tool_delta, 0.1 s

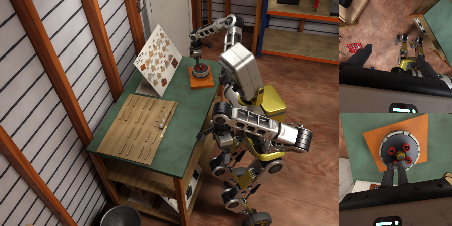R 44 1397 1657, 2 100 -2, 5 -2 -100, 11. L 94 1060 737, 0 100 0, -24 0 97, 110. Base. Camera 1527, -7 75 66, 100 10 0

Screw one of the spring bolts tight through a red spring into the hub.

R499500500500500500515 L500500500 B500500500
